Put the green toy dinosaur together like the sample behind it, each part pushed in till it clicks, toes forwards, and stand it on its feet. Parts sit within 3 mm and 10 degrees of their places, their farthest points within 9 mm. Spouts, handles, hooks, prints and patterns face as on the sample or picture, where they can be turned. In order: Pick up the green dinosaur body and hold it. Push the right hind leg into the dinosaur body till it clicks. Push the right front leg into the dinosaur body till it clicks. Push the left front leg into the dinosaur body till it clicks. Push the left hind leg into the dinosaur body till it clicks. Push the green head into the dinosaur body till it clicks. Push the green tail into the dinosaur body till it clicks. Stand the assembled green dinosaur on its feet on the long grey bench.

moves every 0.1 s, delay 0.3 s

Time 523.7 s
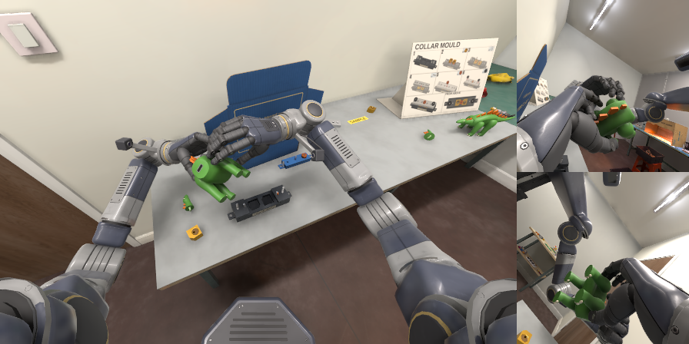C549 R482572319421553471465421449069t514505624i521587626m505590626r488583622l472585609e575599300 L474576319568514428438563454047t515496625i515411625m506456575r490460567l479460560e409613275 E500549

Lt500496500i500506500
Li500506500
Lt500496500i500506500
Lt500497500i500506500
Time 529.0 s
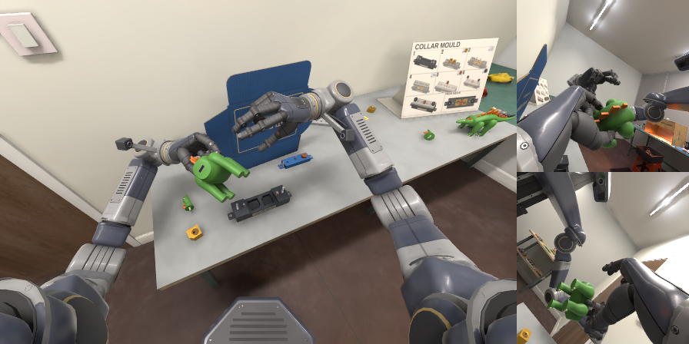C549 R497562324420553471465421449096t515488623i524606624m506606625r490540573l479537571e581593301 L474577319568514428438563454024t516481625i515429625m506454562r490457556l478458551e409613275 E500549

R500498499t500517502i500488501m500488500r500500498l500500497 L494503499501497504500
R500496499t500515501i500487500m500488500 L487507499502495507500t504457482i507541481
R500495499t500510500i500489500m500488500 L481510500502492510500
R500494498t500510500i500488500m500488500 L477512500502490513500e482495485
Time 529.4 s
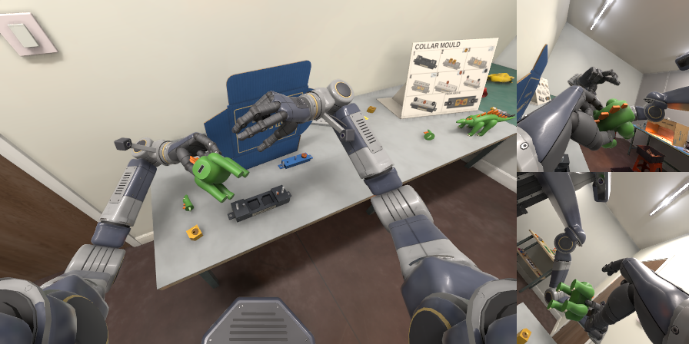C549 R497562324420553471465421449092t515494624i524601625m506602625r490540567l479539561e581593301 L473577319568515428437562453024t516481625i515429625m506454562r490457556l478458551e409613274 E500549

R501493498t500512500i500487500m500488500 L476513500503489514500e481493484
R501493499t500505500i500489500m500488500 L475513500503489514500
R501492499t500502500i500495500m500495500 L476514500503489514500
R500492499t500502500i500497500m500496500 L476514501503489514500
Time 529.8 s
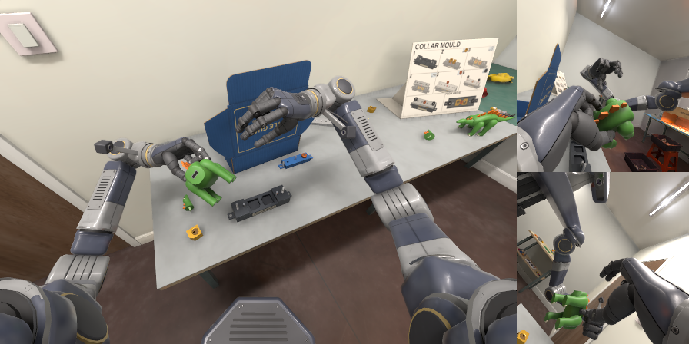C549 R497559324420553471465421449061t515510625i524585625m506586625r490540566l479539560e581592301 L465583320573529438434553447024t516480624i514429625m506454562r490457556l478458551e403612269 E500549

R500491499i500499500m500498500e502492503 L476513501503489514500
R501491498t500500499m500499500 L476513500503489514500
R501492498t501506499i500496499m500496499r500500499l500500499 L477514500503489514500t503458483i508542481e488494484
R501493499t500501500i500499500m500499500r500501500l501500500 L477514500502489514500
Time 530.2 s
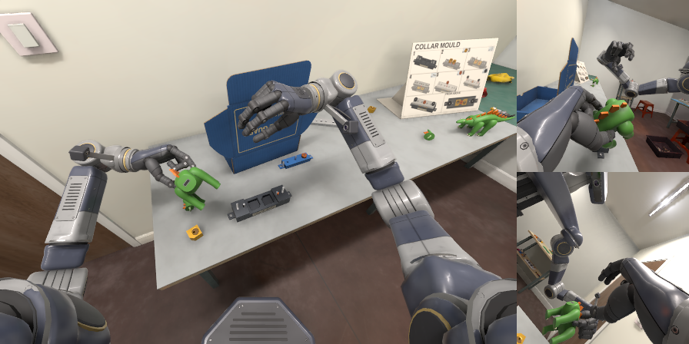C549 R497556325420553471466421449048t515514625i524577625m506578625r490540566l479539560e581590302 L454590322575547453434541437024t516480624i514429625m506454562r490457556l478458551e397610261 E500549

R501494499t500501500i500501500r500500501 L478513500502490514500
R501495499r500500501l500500501 L482510500502492512500
R501497499i500501500m500501500 L487507500502494508500
R501498499 L493504500502496505500
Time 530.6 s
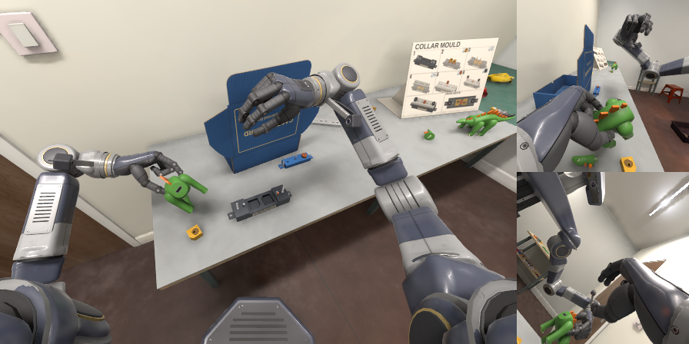C549 R497553325421553471465421449042t515518624i524575625m506575625r490540566l479539559e581587304 L443597323569564467438530427024t515480624i514429625m506454562r490457556l478458551e393608254 E500549

L498501499
hold
hold
hold
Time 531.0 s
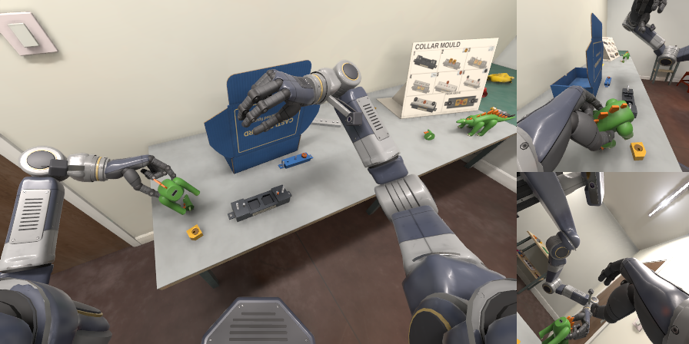C549 R497551325420553471465421449045t515517624i524577625m506576625r490540566l478539560e581587304 L437601323564573475441525423024t515480624i515429625m506454562r490457556l478458551e391607250 E500549

hold
B498505500
B494514500
B489524500
B485532500
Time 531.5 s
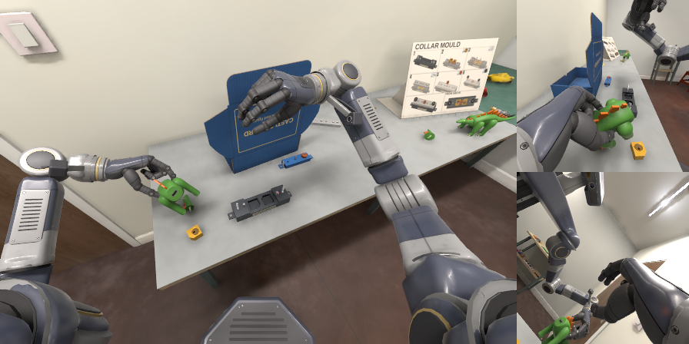C549 R497551325420553471465421449045t515517624i524577625m506577625r490540566l478539560e581587304 L437601323564573475441525423024t515480624i515428625m506454562r490457556l478458551e391607249 E500549

B482540501
B479547501
B477553500
B475557500
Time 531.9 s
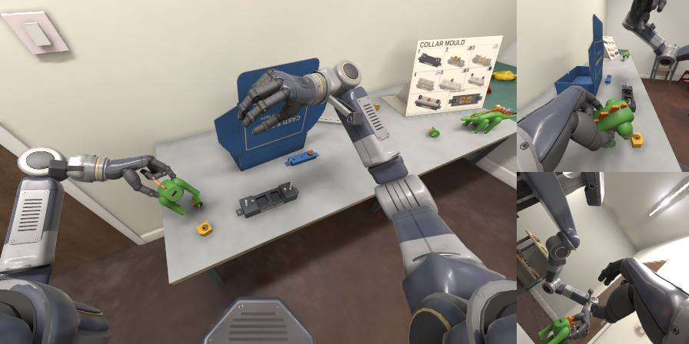C549 R497551324420553471466421449045t515517624i524577625m506577625r490540566l478539560e580587303 L437601323564573475441525423024t515480624i515428625m506454562r490457556l478458551e390607249 E500549

B474559500
B473560500
L500499499 B474559501
B475557501
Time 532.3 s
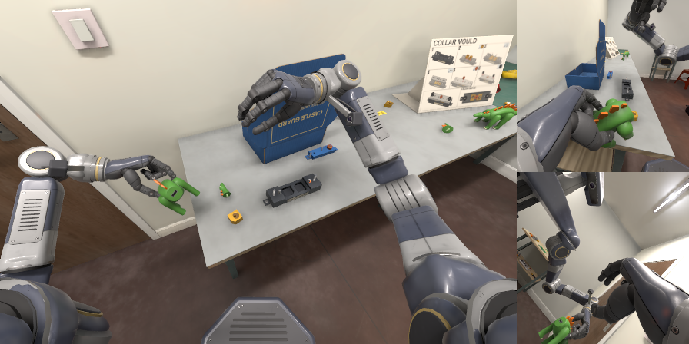C549 R497551324420553471466421449045t515517624i524577625m506577625r490540566l478539560e581587304 L437601323564573475441525423024t515480624i515428625m506454562r490457556l478458551e391607249 E500549

B476553500
B478548500
B482542500
B485534500
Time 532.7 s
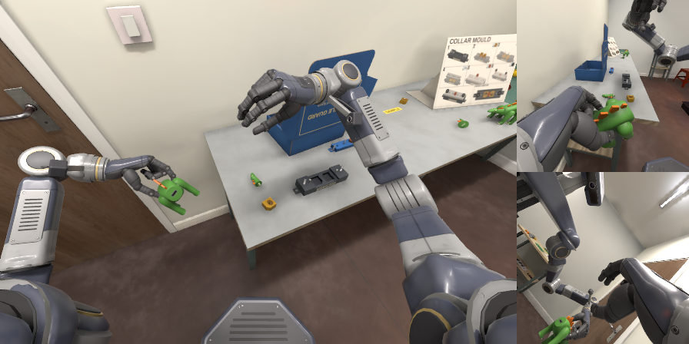C549 R497551325421553471465421449045t515517624i524577625m506577625r490540566l478539560e581587304 L437601323564573475441525423024t515480624i515428625m506454562r490457556l478458551e392607250 E500549

R503500500500500500500 B489525500
B493516500
B497507500
hold
